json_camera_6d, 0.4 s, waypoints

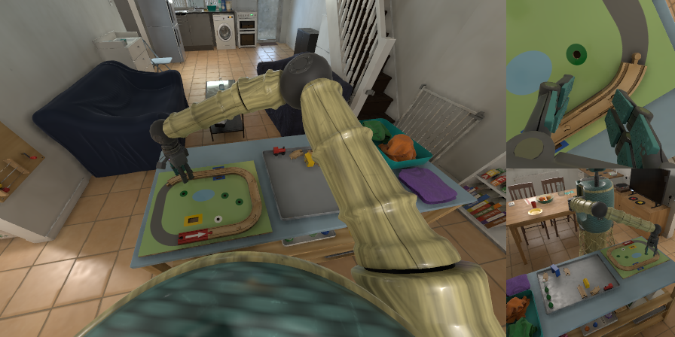R -314 25 764, -1 66 75, -74 -51 44, 56. Base. Camera 661, 0 -68 -74
{"arm": {"position": [-0.314, 0.025, 0.764], "rotation": [-0.674, 0.548, -0.495, -0.738, -0.509, 0.442], "gripper": 0.056}, "base": [0.000, 0.000, 0.000]}

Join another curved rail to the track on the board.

{"arm": {"position": [-0.161, 0.029, 0.754], "rotation": [-0.524, 0.632, -0.571, -0.852, -0.395, 0.345], "gripper": 0.055}, "base": [0.000, 0.000, 0.000]}
